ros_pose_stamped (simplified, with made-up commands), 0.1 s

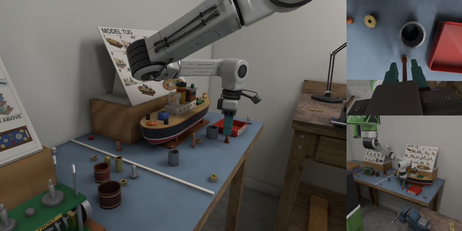R 434 -264 54, 0 0 -100, -1 -100 0, 30. Base. Camera 389 567 376, 29 -90 -32, -95 -31 3
pose: {position: {x: 0.4338, y: -0.2643, z: 0.0537}, orientation: {x: -1.000, y: 0.006, z: 0.000, w: 0.000}}
gripper: {position: 0.0301}
base: {forward: 0.0000, left: 0.0000, turn_left: 0.000}

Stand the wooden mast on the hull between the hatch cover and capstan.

pose: {position: {x: 0.4338, y: -0.2643, z: 0.0532}, orientation: {x: -1.000, y: 0.006, z: 0.000, w: 0.000}}
gripper: {position: 0.0236}
